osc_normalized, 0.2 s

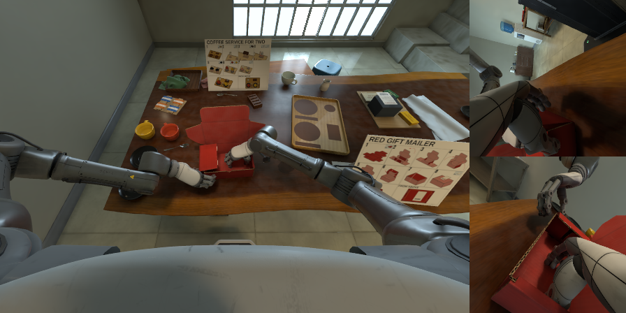R 549 -16 19, 6 2 -100, -9 100 2, 58, tips 13 14 134, 25 88 136, 6 88 135, -12 89 132. L 458 140 71, 53 -34 -77, 58 81 4, 64, tips 12 -11 134, 25 -91 135, 7 -91 135, -11 -92 131. Base. Head 0 57. Camera 122 1 757, 54 0 -84, 0 -100 0

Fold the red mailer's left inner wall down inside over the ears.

[0.000, 0.000, 0.000, 0.000, 0.000, 0.000, -0.15, 0.000, 0.000, 0.000, 0.000, 0.000, 0.000, 0.000, 0.000, 0.000, 0.000, 0.000, 0.000, 0.013, -0.090, 0.054, -0.047, 0.003, 0.023, -0.23, 0.000, 0.000, 0.000, 0.000, 0.000, 0.000, 0.000, 0.000, 0.000, 0.000, 0.000, 0.000, 0.000, 0.000, 0.000, 0.000, 0.000]
